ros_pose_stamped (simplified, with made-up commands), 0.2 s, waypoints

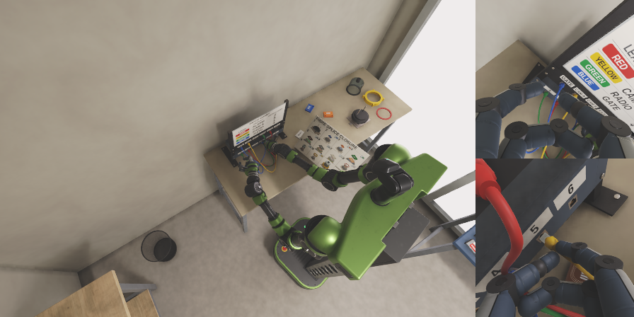R 724 -226 919, 51 -43 -74, -79 -57 -22, 0, tips 0 -3 143, 12 9 148, -12 -21 98. L 661 94 1151, 81 -21 -55, 14 -83 53, 0, tips 0 13 146, 12 -21 146, -12 22 97. Base. Camera 146 537 2552, 35 -27 -89, -68 -73 -5
right_pose: {position: {x: 0.7239, y: -0.2257, z: 0.9187}, orientation: {x: 0.812, y: -0.459, z: 0.354, w: 0.067}}
right_gripper: {position: 0.0000}
right_thumb: {thumb_x: 0.0000, thumb_y: -0.0031, thumb_z: 0.1432}
right_index: {index_x: 0.0115, index_y: 0.0094, index_z: 0.1478}
right_middle: {middle_x: -0.0115, middle_y: -0.0214, middle_z: 0.0979}
left_pose: {position: {x: 0.6608, y: 0.0945, z: 1.1513}, orientation: {x: 0.859, y: 0.190, z: 0.424, w: 0.217}}
left_gripper: {position: 0.0000}
left_thumb: {thumb_x: 0.0000, thumb_y: 0.0128, thumb_z: 0.1457}
left_index: {index_x: 0.0115, index_y: -0.0213, index_z: 0.1464}
left_middle: {middle_x: -0.0115, middle_y: 0.0216, middle_z: 0.0972}
base: {forward: 0.0000, left: 0.0000, turn_left: 0.000}

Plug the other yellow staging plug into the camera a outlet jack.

right_pose: {position: {x: 0.7263, y: -0.2229, z: 0.9189}, orientation: {x: 0.779, y: -0.511, z: 0.350, w: 0.100}}
right_thumb: {thumb_x: 0.0000, thumb_y: 0.0036, thumb_z: 0.1399}
right_index: {index_x: 0.0115, index_y: -0.0076, index_z: 0.1406}
right_middle: {middle_x: -0.0115, middle_y: -0.0220, middle_z: 0.0968}
left_pose: {position: {x: 0.6610, y: 0.0945, z: 1.1511}, orientation: {x: 0.859, y: 0.190, z: 0.423, w: 0.217}}
left_thumb: {thumb_x: 0.0000, thumb_y: 0.0127, thumb_z: 0.1456}
left_index: {index_x: 0.0115, index_y: -0.0218, index_z: 0.1462}
left_middle: {middle_x: -0.0115, middle_y: 0.0216, middle_z: 0.0970}
